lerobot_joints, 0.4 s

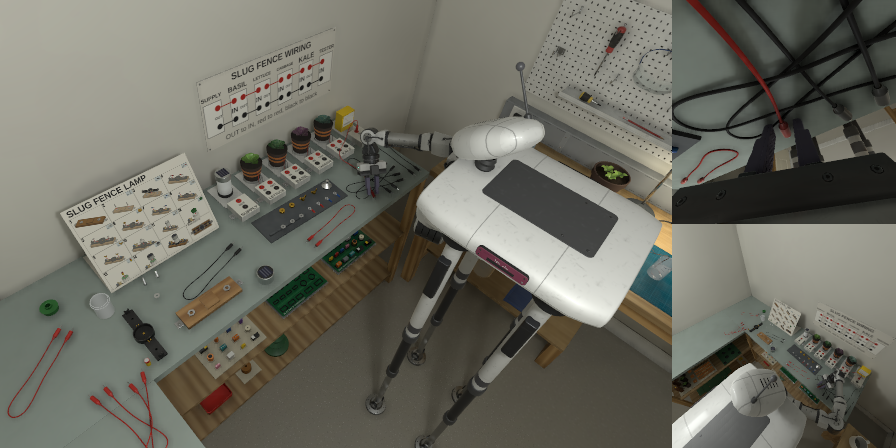R joints 77 97 -102 100 -58 97 53, 589 -173 866, -47 30 -83, -53 -85 0, 24. Torso joints 617. Base. Camera -90 969 2166, 39 -53 -76, -74 -67 9
{"j1.pos": 76.6, "j2.pos": 96.7, "j3.pos": -102.4, "j4.pos": 100.4, "j5.pos": -58.3, "j6.pos": 96.7, "j7.pos": 53.1, "grip.pos": 22, "t1.pos": 616.7, "forward.pos": 0.0, "left.pos": 0.0, "turn_left.pos": 0.0}

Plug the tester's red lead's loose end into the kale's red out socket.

{"j1.pos": 76.6, "j2.pos": 96.5, "j3.pos": -102.7, "j4.pos": 100.5, "j5.pos": -58.7, "j6.pos": 96.3, "j7.pos": 53.2, "grip.pos": 0, "t1.pos": 616.1, "forward.pos": 0.0, "left.pos": 0.1, "turn_left.pos": 0.0}
